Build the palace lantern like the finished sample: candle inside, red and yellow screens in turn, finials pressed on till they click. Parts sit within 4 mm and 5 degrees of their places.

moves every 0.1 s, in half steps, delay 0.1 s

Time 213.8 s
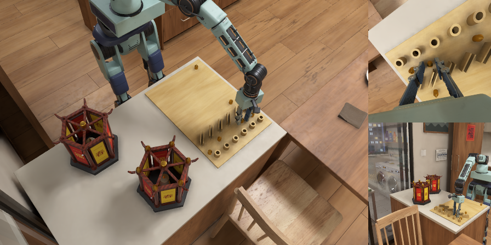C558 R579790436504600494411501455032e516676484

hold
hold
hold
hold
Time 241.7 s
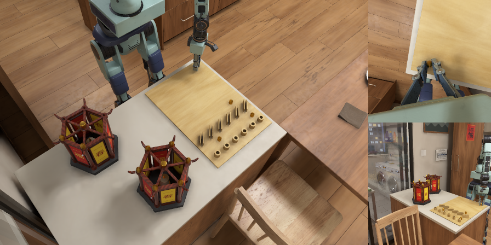C558 R528791513501600500469500405017e512635516

R499470498
R490458489
R482456475500502500500
R466458452500506500500
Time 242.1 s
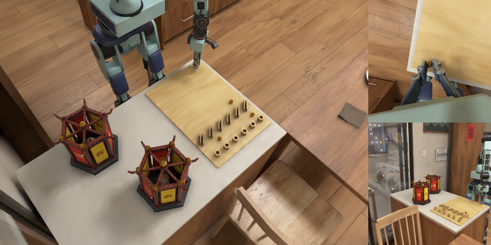C558 R528785512501600500469500405017e508630516

R452464432501510502500
R442466419501510502500
R440466415500510500500
R440466415500510500500
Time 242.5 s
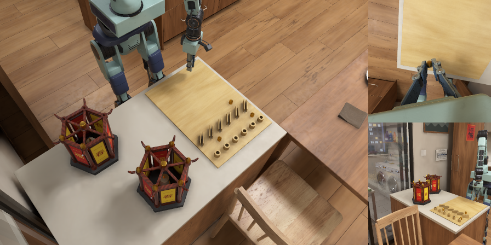C558 R518777499501600500464500407017e495623506

R441464417500510500500
R440464415500510500500
R440464415500510500500
R440466415499510503500
